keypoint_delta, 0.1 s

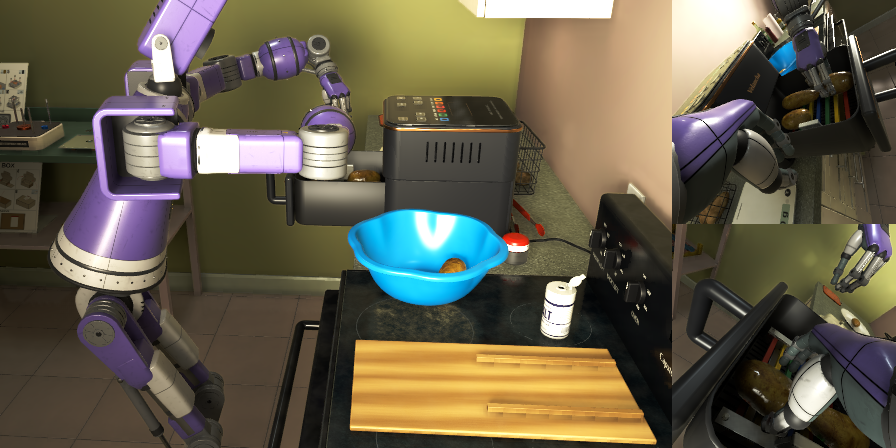R -35 582 1544, 3 100 5, 7 -5 100, 67, tips 15 5 125, 24 88 125, 6 87 126, -10 40 66. L 0 488 1791, 11 99 -5, -43 9 90, 17, tips 15 -31 124, 24 -63 125, 7 -63 125, -10 -40 66. Base. Camera 693, 0 41 91, 100 0 0

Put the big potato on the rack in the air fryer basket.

R500460499501500505500500496t500501500i500500500m500500500r500500500 L500500500t499500500m500499500r500499499 B500500500
